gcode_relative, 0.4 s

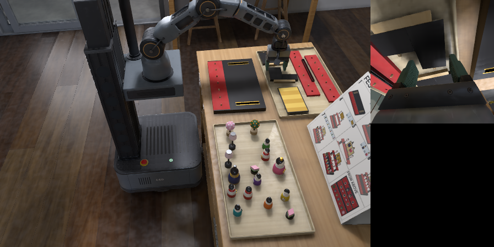R 621 -83 37, 0 1 -100, -99 14 0, 69. Base. Camera 170 -1308 962, 0 70 -72, 100 -6 -6

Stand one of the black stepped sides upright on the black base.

G91 G1 X-0.2 Y0.3 Z-14.8
